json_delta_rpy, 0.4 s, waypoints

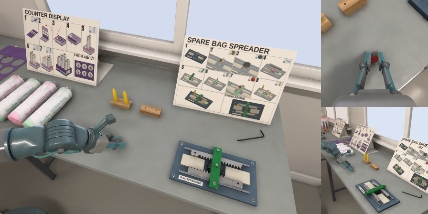R 464 -484 27, 51 -37 -78, -59 -81 0, 18. Base. Camera 178 -721 617, 64 18 -75, 29 -96 2

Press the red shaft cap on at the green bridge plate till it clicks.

{"arm": {"position": {"x": 1.2, "y": -43.5, "z": 71.6}, "rotation": {"roll": 0.0, "pitch": 0.1, "yaw": -0.8}, "grip": 0.09}}
